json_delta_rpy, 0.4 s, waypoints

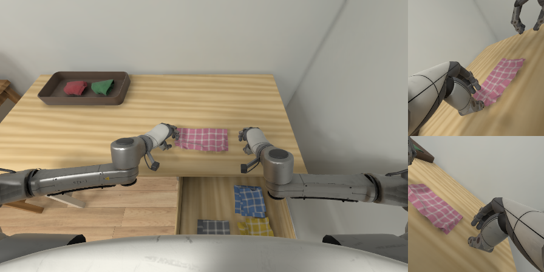R 491 -162 921, 32 5 -95, 93 15 32, 27, tips 15 29 134, 25 72 135, 6 72 135, -11 72 132. L 509 133 911, 28 -16 -95, -81 49 -33, 26, tips 15 -30 134, 25 -72 136, 6 -72 135, -11 -72 131. Base. Head 0 56. Camera 126 0 1523, 56 0 -83, 0 -100 0

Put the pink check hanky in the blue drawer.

{"right": {"position": {"x": 8.4, "y": -45.2, "z": 21.5}, "rotation": {"roll": -0.4, "pitch": 2.7, "yaw": 0.0}, "thumb": {"thumb_x": -0.1, "thumb_y": -0.7, "thumb_z": -0.1}, "index": {"index_x": 0.0, "index_y": 0.2, "index_z": 0.0}, "middle": {"middle_x": 0.0, "middle_y": 0.2, "middle_z": 0.1}, "ring": {"ring_x": 0.0, "ring_y": 0.2, "ring_z": 0.0}}, "left": {"position": {"x": 1.6, "y": 5.3, "z": 9.0}, "rotation": {"roll": 1.1, "pitch": 2.6, "yaw": -8.1}, "thumb": {"thumb_x": 0.0, "thumb_y": 0.6, "thumb_z": 0.1}, "index": {"index_x": 0.0, "index_y": -0.1, "index_z": 0.0}, "middle": {"middle_x": 0.2, "middle_y": -0.8, "middle_z": 0.0}, "ring": {"ring_x": 0.0, "ring_y": -0.1, "ring_z": 0.0}}, "base": {"forward": 0.0, "left": -0.1, "turn_left": 0.0}}
